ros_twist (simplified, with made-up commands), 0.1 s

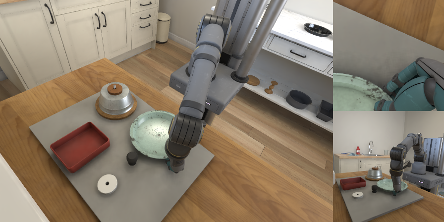R 510 156 31, -35 -59 -73, 37 63 -69, 0, tips 12 30 104, 17 43 105, 3 43 104. Base. Camera 786 279 555, -59 -35 -73, -61 78 12

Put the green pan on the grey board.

twist: {linear: {x: 0.003, y: 0.004, z: 0.023}, angular: {x: 0.53, y: -0.34, z: 0.01}}
gripper: {position: 0.002}
thumb: {thumb_x: -0.001, thumb_y: -0.021, thumb_z: -0.007}
index: {index_x: -0.002, index_y: 0.019, index_z: -0.005}
middle: {middle_x: -0.002, middle_y: 0.021, middle_z: 0.000}
cmd_vel: {linear: {x: 0.000, y: 0.000}, angular: {z: 0.00}}
